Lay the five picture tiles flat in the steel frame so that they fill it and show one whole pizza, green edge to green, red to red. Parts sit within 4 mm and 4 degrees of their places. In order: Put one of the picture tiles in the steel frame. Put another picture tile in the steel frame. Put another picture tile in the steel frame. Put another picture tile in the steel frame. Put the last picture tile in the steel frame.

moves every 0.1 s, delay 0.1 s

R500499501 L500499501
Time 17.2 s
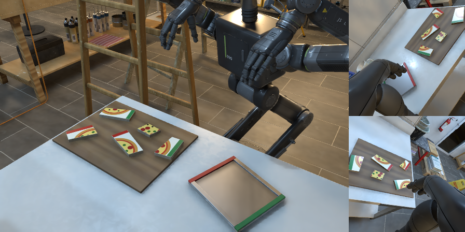C535 R507595504500600500415500447096t515488623i521606624m504606625r487607622l472604602e489567584 L564600456500600500585500553096t515512623i521394624m504394625r487393622l472396602e654588458

B501500496
B503500486
B506501471
B508501457
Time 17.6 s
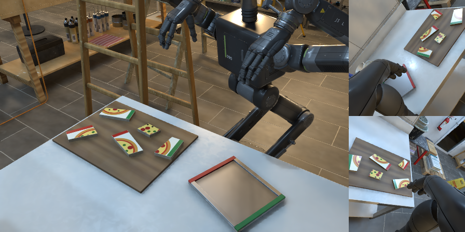C535 R505595506500600500414500449096t515488623i521606624m504606625r487607622l472604602e489567585 L561600456500600500586500551096t515512623i521394624m504394625r487393622l472396602e652588456

L498499501 B511501444
B513501434
B514501427
B515501423
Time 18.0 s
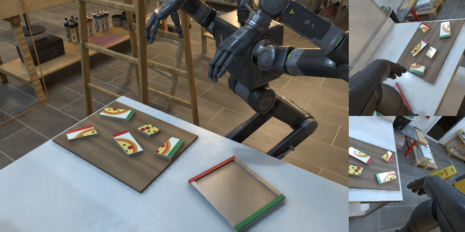C535 R489595520500600500406500467096t515488623i521606624m504606625r487607622l472604602e488567602 L534600461500600500594500533096t515512623i521394624m504394625r487393622l472396602e622588443

B515501422
R501499502 B515501424
B514501428
B513501437
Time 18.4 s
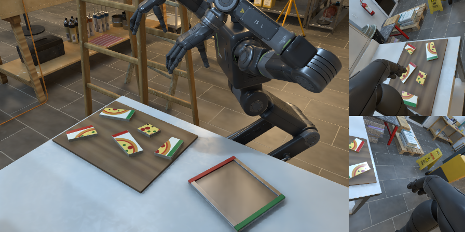C535 R474595540500600500401500488096t515488623i521606624m504606625r487607622l472604602e491567620 L505600472500600500599500512096t515512623i521394624m504394625r487393622l472396602e588588436

B511501446
B508500459
B505500473
B502500488
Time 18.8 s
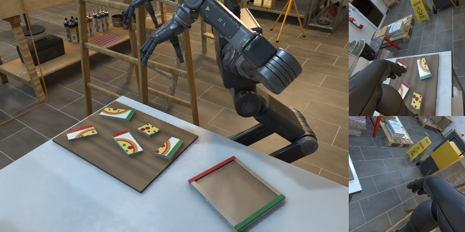C535 R468596552500600500400500500096t515488623i521606624m504606625r487607622l472604602e495567629 L491600481500600500600500500096t515512623i521394624m504394625r487393622l472396602e570588436

hold
hold
hold
hold
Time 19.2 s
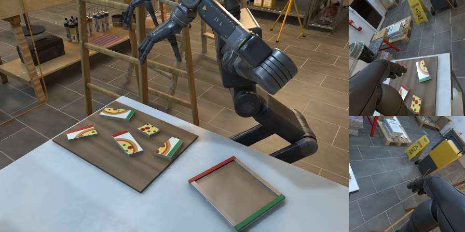C535 R468595553500600500400500501096t515488623i521606624m504606625r487607622l472604602e495567630 L490600482500600500600500499096t515512623i521394624m504394625r487393622l472396602e567588436

hold
hold
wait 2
Lr500501500
Li501500500m501500500r500518501l500505503
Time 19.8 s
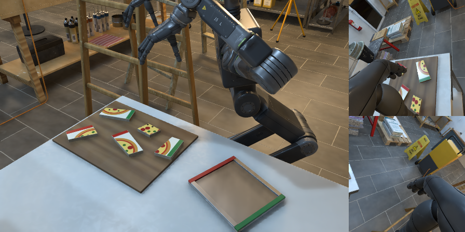C535 R468595553500600500400500501096t515488623i521606624m504606625r487607622l472604602e495567631 L490600482500600500600500499096t515512623i521394624m504394625r487393622l472396602e567588436

Li502500500r501547490l503533506
Li502500500m502500500r502562461l507560489
Lr502544450l507557460
Lr501517458l502529455
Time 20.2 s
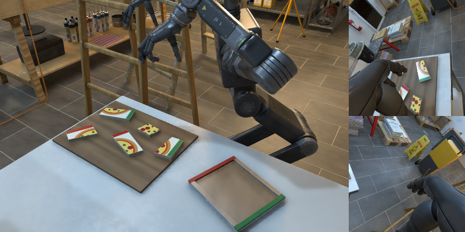C535 R468595553500600500400500501096t515488623i521606624m504606625r487607622l472604602e495567630 L490600482500600500600500499096t515512623i523395624m506394625r489453597l477446601e567588436

Ll501505472
Lr501500493l501499492
L500499501t500498501i500505501m500502500l501500495
L495504501500495500500t500493501i500511501m500508500
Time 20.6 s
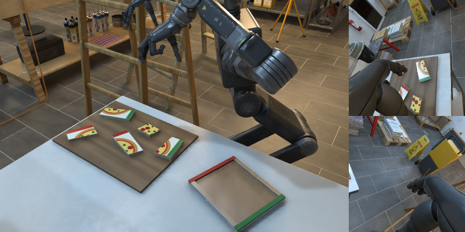C535 R468595553500600500400500501096t515488623i521606624m504606625r487607622l472604602e495567630 L490600482500600500600500499096t515512623i523395624m506394625r490459567l479461563e567588436

L488511501500490500500t500489501i501514501m500512500r500500499
L479521502500482500500t500487501i501511500m500512500
L471529502500476500500t500495500i500504500m500505500
L462537502500469500500t500495500i500502500m500505500
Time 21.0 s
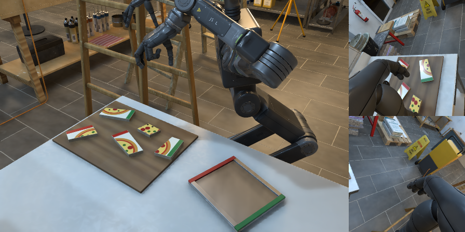C535 R468595553500600500400500501096t515488623i521606624m504606625r487607622l472604602e495567630 L483607482500600500598500519075t515499625i524410626m506407625r490460566l479461559e565581439

L455543502500463500500t500496500i500502500m500502500
L451547502499460501500t500483500i499508500m500508499r500500498l500499498
L450548502499459501500t500497500i500501500m500501500r499500500l500499500e432456545
L450548502499460501500t500502500i500498500m501500500r500500501e420482537
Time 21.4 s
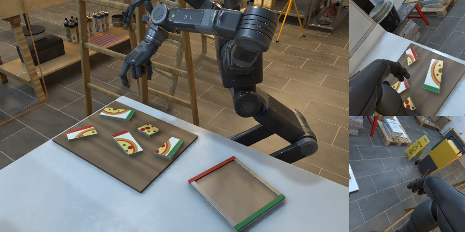C535 R468595554500600500400500501096t515488623i521606624m504606625r487607622l472604602e495567630 L468622483501600500582499558060t515489625i523415626m506412625r490460565l479461558e555565449

L452547501500460502500m500498501l500500501e415508526
L460545501500464502500t500504500e424524517
L472540501500470502500e441530511
L486533501500478501500e459528506
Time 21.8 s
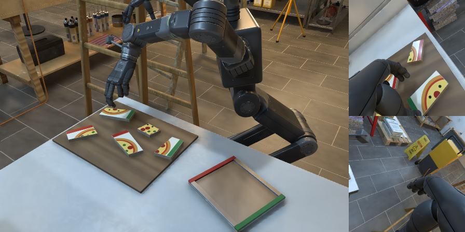C535 R467595553500600500400500501096t515488623i521606624m504606625r487607622l472604602e495567630 L450640483500600500545500590069t515495625i524411626m506411626r490460566l478461559e525563460

L495524501500484501500e474524501
L500513501500491500500e486515499
Le493508499
hold
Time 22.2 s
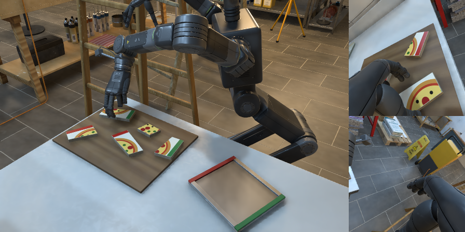C535 R468595553500600500400500501096t515488623i521606624m504606625r487607622l472604602e495567630 L448649483500600500526500596069t515495625i524411626m506411626r490460566l478461559e513572462

hold
hold
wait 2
L501497502
hold
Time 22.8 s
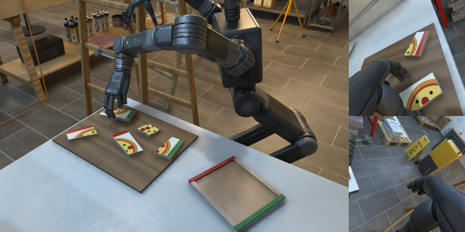C535 R468595553500600500400500501096t515488623i521606624m504606625r487607622l472604602e495567630 L448649483500600500526500596069t515495625i524411626m506411626r490460566l478461559e512573461

hold
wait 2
L501500501
L502503501
L502505502e497508497
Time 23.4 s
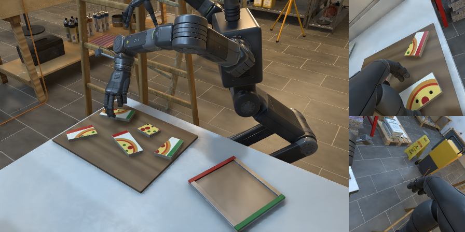C535 R468595553500600500400500501096t515488623i521606624m504606625r487607622l472604602e495566630 L448649483500600500526500596069t515495625i524411626m506411626r490460566l478461559e512572462

L501506502
L501506502
L501505501e497508496
L501505501e497508496
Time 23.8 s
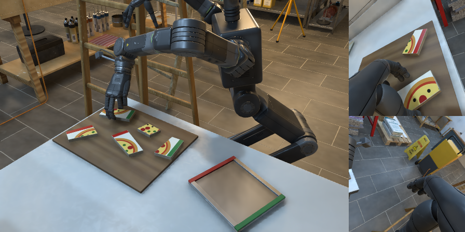C535 R468595553500600500400500501096t515488623i521606624m504606625r487607622l472604602e495567630 L448652484500600500526500596069t515495625i524411626m506411626r490460566l478461559e511575460

L501504501e497507497
L501504501
L501503501
L501503501
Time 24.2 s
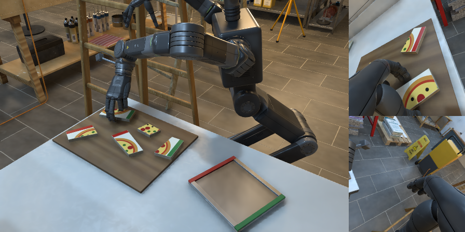C535 R468595553500600500400500501096t515488623i521606624m504606625r487607622l472604602e495567630 L448654484500600500526500596069t515495625i524411626m506411626r490460566l478461559e511577460

L501502500
L501502500
L501499501
L501498501
hold
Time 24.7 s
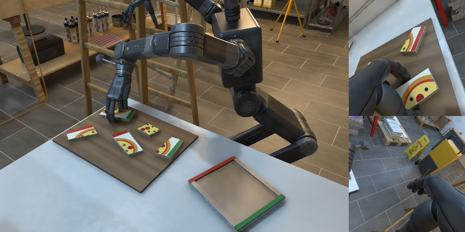C535 R468595554500600500400500501096t515488623i521606624m504606625r487607622l472604602e495567630 L448655484500600500526500596069t515495625i524411626m506411626r490460566l478461559e510577460

hold
Lm501500500
hold
Lt500499500i500501500m500502500
Lt500493500i500507500m500508500
Lt500489500i500511500m500512500
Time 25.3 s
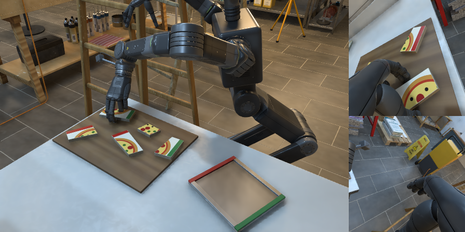C535 R468595553500600500400500501096t515488623i521606624m504606625r487607622l472604602e495567630 L448654483500600500526500596068t515495625i524412626m507412626r490460566l478461559e510577460

Lt500490500i500511500m500512500
Lt500491500i500505500m500506500
Lt500502500m500501500
Lt500496499i500503499m500504498r500500499
Lt500489498i499506499m499507498r500500497l501500497
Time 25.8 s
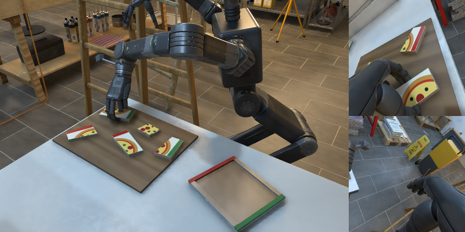C535 R468595553500600500400500501096t515488623i521606624m504606625r487607622l472604602e495567630 L448654483500600500526500596049t515487625i524423625m507423625r490460566l478461559e510577460

Lt501482498i499508499m499509498
Lt501483498r500500497
Lt501481497i500509499m500510498r500500497l501500498
Lt501482497l500500498
Lr500500497l500500498
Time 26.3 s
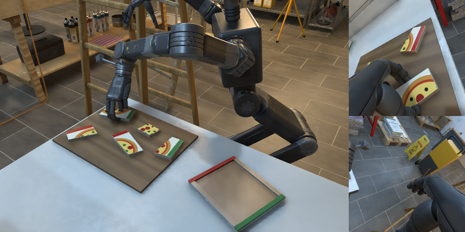C535 R468595553500600500400500501096t515488623i521606624m504606625r487607622l472604602e495566630 L448654483500600500526500596047t515486624i524424625m506424625r491460561l479461555e510577460

Lr500500497l500500498
Le500496503
Lr500499497l500499498e500488509
Le501480515
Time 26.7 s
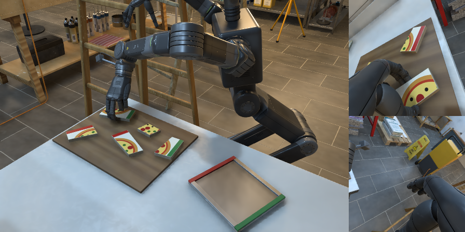C535 R468595553500600500400500501096t515488623i521606624m504606625r487607622l472604602e495567630 L448655483500600500526500596047t515486624i524424625m506424625r491460558l479460553e510576461

Le501477519
Lr499499499l500499499e501478520
hold
hold
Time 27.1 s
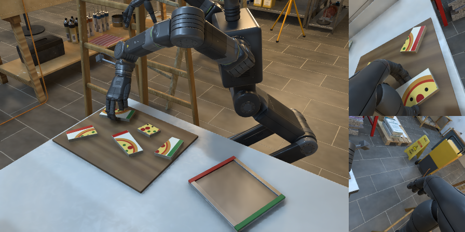C535 R468595554500600500400500501096t515488623i521606624m504606625r487607622l472604602e495567630 L448655484500600500526500596047t515486624i524424625m506424625r490458557l478459552e511568468

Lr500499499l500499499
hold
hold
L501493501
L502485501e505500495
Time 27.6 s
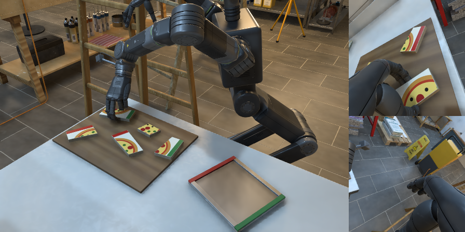C535 R468595553500600500400500501096t515488623i521606624m504606625r487607622l472604602e495567630 L448654483501600500526500596047t515486624i524424625m506424625r490458556l478458551e511568468

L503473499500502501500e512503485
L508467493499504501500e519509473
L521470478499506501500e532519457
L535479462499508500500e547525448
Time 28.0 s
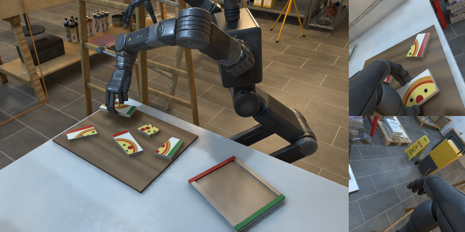C535 R468595554500600500400500501096t515488623i521606624m504606625r487607622l472604602e496566630 L451644480499600499531501595028t516474623i523430625m506431624r490458556l478458551e518570458

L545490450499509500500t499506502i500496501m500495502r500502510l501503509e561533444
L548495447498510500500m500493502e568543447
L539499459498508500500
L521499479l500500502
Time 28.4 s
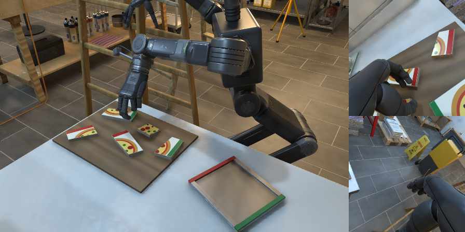C535 R468595553500600500400500501096t515488623i521606624m504606625r487607622l472604602e495567630 L467641461498600498542502591037t515479625i523427625m506426625r490460565l479461559e542585439

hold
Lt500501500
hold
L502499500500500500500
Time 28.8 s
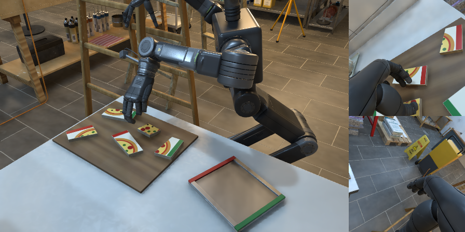C535 R468595554500600500400500501096t515488623i521606624m504606625r487607622l472604602e495567631 L468641460499600497543503590038t515480625i523427625m506426625r490460566l479461560e543587438

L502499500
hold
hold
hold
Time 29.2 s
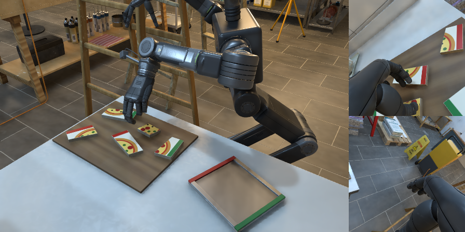C535 R468595553500600500400500501096t515488623i521606624m504606625r487607622l472604602e495567631 L468641460499600498543503590039t515480625i523427625m506426625r490460566l479461560e544587437

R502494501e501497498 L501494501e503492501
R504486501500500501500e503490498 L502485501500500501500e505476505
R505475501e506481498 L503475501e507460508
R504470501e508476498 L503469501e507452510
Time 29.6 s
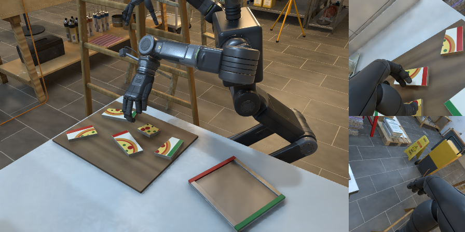C535 R468592553500600500400500501096t515488623i521606624m504606625r487607622l472604602e496565630 L468638460498600498543503590039t515480625i523427625m506426625r490460566l479461560e544584438

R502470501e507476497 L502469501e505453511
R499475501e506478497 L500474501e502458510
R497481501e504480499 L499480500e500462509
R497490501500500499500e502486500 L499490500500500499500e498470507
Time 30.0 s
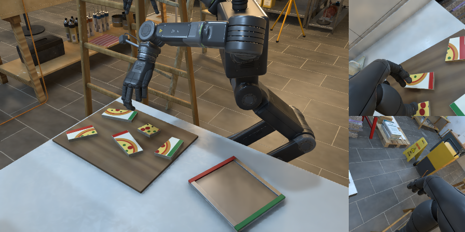C535 R469581553500600500400500501096t515488623i521606624m504606625r487607622l472604602e499556630 L469627460498600498543503590039t515480625i523427625m506426625r490460566l479461560e546566442

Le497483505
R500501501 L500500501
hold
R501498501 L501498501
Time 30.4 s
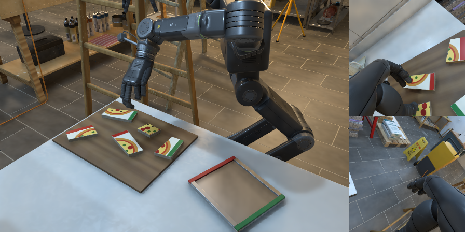C535 R468581553501600500400501501096t515488623i521606624m504606625r487607622l472604602e499553630 L468627460499600498543502590039t515480625i523427625m506426625r490460566l479461560e545558444

hold
L501499501t500503500i500497500m500498500
L499503496500503500500t500508500i500491500m500492500
L496508490500507500500t500513500i500487500m500488500
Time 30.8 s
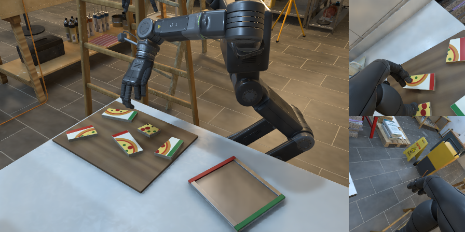C535 R468580553500600500400500501096t515488623i521606624m504606625r487607622l472604602e499553630 L468627460499600498543503590041t515481625i524425626m506425625r490460566l479461560e545558444

L494514481500513500500i500490500m500490500
L492520475501516500500
L490526468501520500500
L488529466501522500500
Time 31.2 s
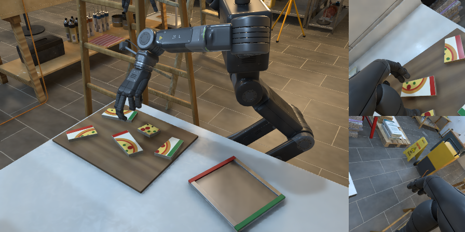C535 R468580553500600500400500501096t515488623i521606624m504606625r487607622l472604602e499553630 L465633452499600499557501582064t515493625i524413626m506414625r490460566l479461560e549565440

L490531473500522500500
L494529484500518500500
L498524494500513500500
L499517499500509500500
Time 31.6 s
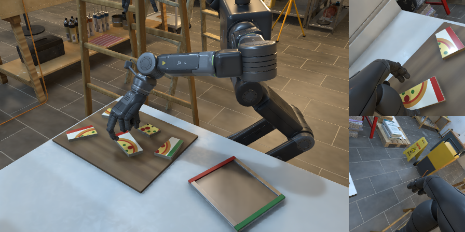C535 R468580553500600500400500501096t515488623i521606624m504606625r487607622l472604602e499553630 L462645442500600500577500564065t515494625i524413626m506413625r490460566l479461560e555579434

L500509501500505501500
hold
hold
hold
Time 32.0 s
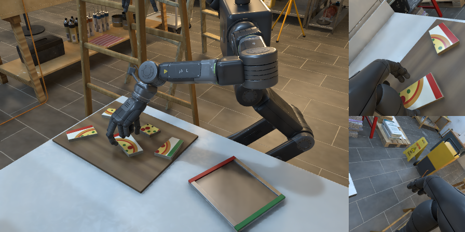C535 R468580553500600500400500501096t515488623i521606624m504606625r487607622l472604602e499553630 L462648442499600500581501559065t515494625i524413626m506413625r490460566l479461560e556584433

hold
L501502501
L501507501
L501512501500500499500
L500512500t500498500i500502500m500503500
L500509500t500492500i500508500m500508500
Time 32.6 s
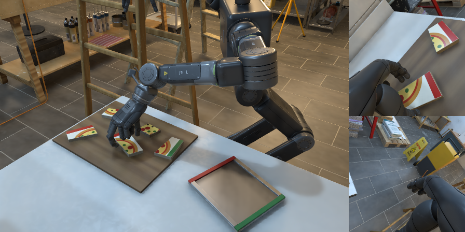C535 R468580553500600500400500501096t515488623i521606624m504606625r487607622l472604602e499553630 L462651442500600500580500559065t515494625i524413626m506413625r490460566l479461560e555584433

L500506501t500489500i500511500m500512500
Lt500489500i500510500m500505500
Lt500502500i500505500m500505500
Lt501498499i500501499m500502499
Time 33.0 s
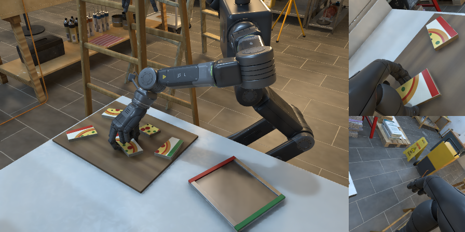C535 R468580553500600500400500501096t515488623i521606624m504606625r487607622l472604602e499553630 L462654442500600500581500559050t514488625i524423626m506423626r490460566l479461560e554583433

Lt501490499i500504499m500506499r500500498l500500498
Lt502482498i499506499m500507498r500500497l501500497
L501499501t502482497i499507499m500507498
Lt501482497i499509499m500510498r500500497l501499497
L501496501i499510499r500500497
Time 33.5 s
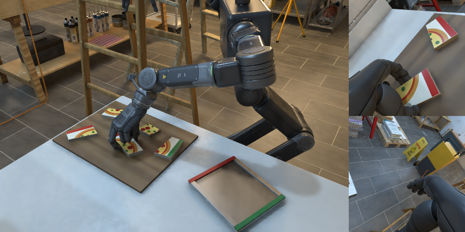C535 R468580553500600500400500501096t515488623i521606624m504606625r487607622l472604602e499553630 L462654442500600500581500559047t515486624i523423625m506423625r490460563l479461557e554584433

L501490501l500500498
L502480500r500500497l500500498
L505468499
L510467497500500500500r500499497l500499498e517507497
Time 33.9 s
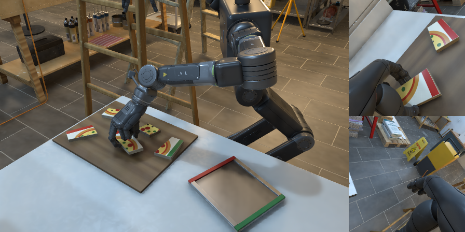C535 R468580553501600500400501501096t515488623i521606624m504606625r487607622l472604602e499553630 L462650442500600500580500559047t515486624i523424625m506424625r490460559l479460554e555584433

L515477496e519502498
L519488494500500499500
L520493493r500499499l500499499
L521493492500499499500e519472506
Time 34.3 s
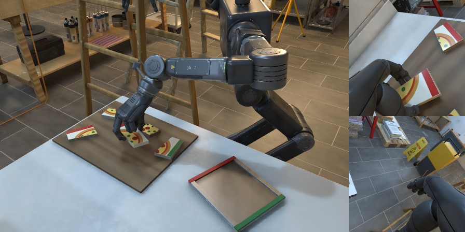C535 R468580553500600500400500501096t515488623i521606624m504606625r487607622l472604602e499553630 L467643440500600500580499559047t515486624i523424625m506424625r490459557l479459552e562584432

L522493492e519473507
L532494488501499499500r499499499
L549495480
L563496474501499498500
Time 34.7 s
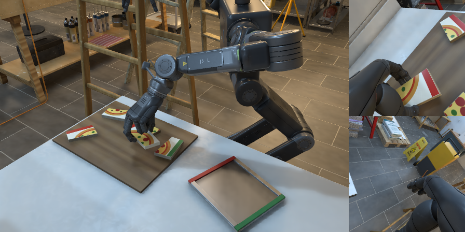C535 R468580553501600500400501501096t515488623i521606624m504606625r487607622l472604602e499553630 L477641436502600501580498560047t515486624i523424625m506424625r490458556l478458551e570573435

L569496472501499498500
L569497472502499498500
L569499472502498498500
L568499472
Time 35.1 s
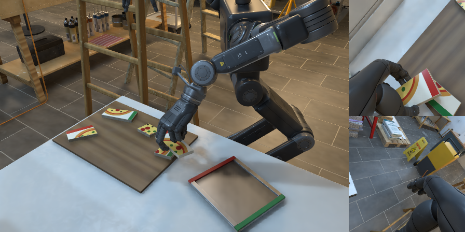C535 R468580553500600500400500501096t515488623i521606624m504606625r487607622l472604602e499553630 L503641425503600503579496561047t515486624i523424625m506424625r490457556l478458551e589557446

L568499472501499497500
L568499472501499497500
L567500473
L561503475501499498500
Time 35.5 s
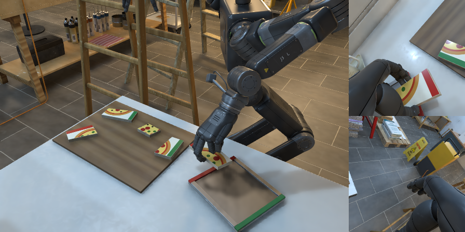C535 R468580553500600500400500501096t515488623i521606624m504606625r487607622l472604602e499553630 L529641414506600505578493563047t515486624i523424625m506424625r490457556l478458551e605554456

L552507479
L535513486501500498500
L518517493
L505514498
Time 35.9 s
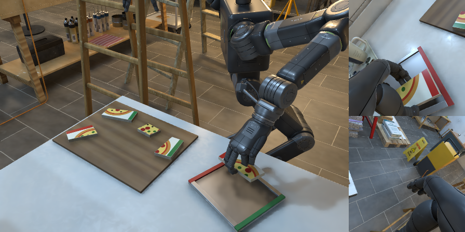C535 R469580553500600500400500501096t515488623i521606624m504606625r487607622l472604602e499553630 L548646406507600506577491563047t515486624i523424625m506424625r490457556l478458551e619563461

hold
L499500501
hold
hold
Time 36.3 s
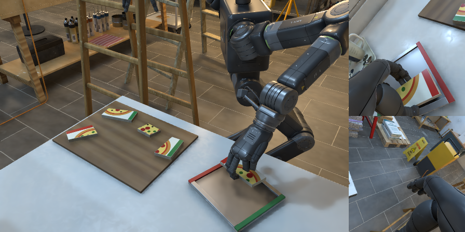C535 R468580553500600500400500501096t515488623i521606624m504606625r487607622l472604602e499553630 L548648406507600506577490563047t515486624i523424625m506424625r490457556l478458551e619563461

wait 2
L498498501
hold
L498498501
hold
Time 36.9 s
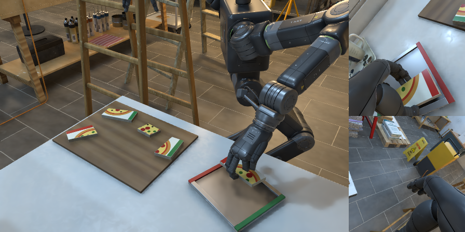C535 R468580553500600500400500501096t515488623i521606624m504606625r487607622l472604602e499553630 L548648406507600506577490563047t515486624i523424625m506424625r490457556l478458551e618563461

hold
L499499501
L499500501
L500501501t500482498i500509499l500500499
L500502501
L500502500
